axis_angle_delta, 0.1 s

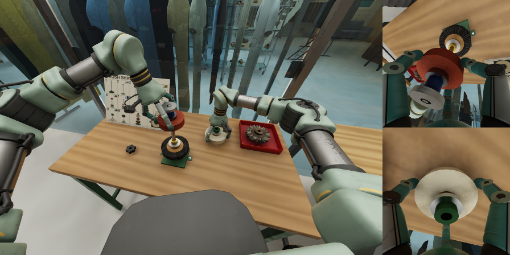R 589 -208 33, 0 0 -100, 42 91 0, 117, tips 0 -66 147, 58 33 147, -58 33 146. L 493 38 248, -5 -33 -94, 16 93 -34, 90, tips 0 40 145, 54 -26 147, -54 -25 147. Base. Head -7 43. Camera 109 -10 555, 72 -9 -69, -12 -99 0

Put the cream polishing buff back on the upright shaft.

right position: 0.0 0.0 0.0; gripper: 10.0; thumb: 0.0 0.3 0.0; index: 0.0 0.1 0.0; middle: 0.0 0.0 0.1
left position: 0.0 0.0 -4.8; rotation: -0.97 0.25 0.00 4.0; gripper: 7.5; thumb: 0.0 -0.6 -0.1; index: -3.5 0.8 -0.4; middle: 3.4 0.8 -0.4
